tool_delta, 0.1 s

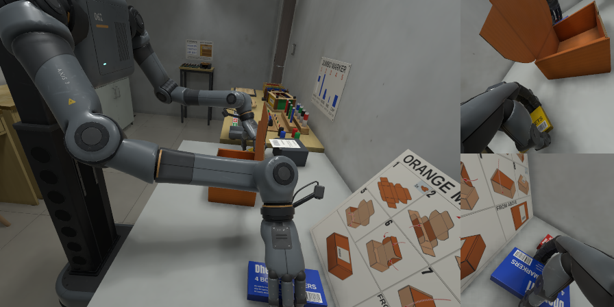R 151 427 264, 17 99 -2, -8 0 -100, 75, tips 17 -6 124, 27 80 125, 6 91 125, -16 80 121. L 120 433 844, 0 100 0, -63 0 78, 50, tips 17 -13 124, 26 -78 125, 6 -79 125, -15 -76 121. Base. Camera 1249, 4 47 88, 100 -8 0

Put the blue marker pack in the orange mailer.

R502500490500500500484t500510502i499492499m500499500r500500500 L500500501499500500482t500489499i499506499m500502499r500501499 B500500500
